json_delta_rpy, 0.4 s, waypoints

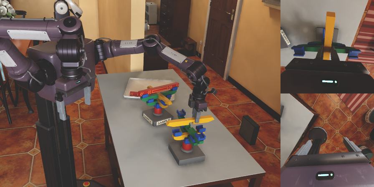R 410 -307 495, 0 1 -100, 0 -100 -1, 110. L 646 278 226, 0 0 -100, 73 -68 0, 21. Base. Camera 1013 -880 977, -46 76 -46, 85 53 2

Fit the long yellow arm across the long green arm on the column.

{"right": {"position": {"x": -0.3, "y": 0.2, "z": 0.3}, "rotation": {"roll": -0.1, "pitch": 0.0, "yaw": 0.0}}, "left": {"position": {"x": -0.9, "y": -2.4, "z": -10.8}, "rotation": {"roll": 0.1, "pitch": 0.3, "yaw": 1.5}, "grip": 0.00}}
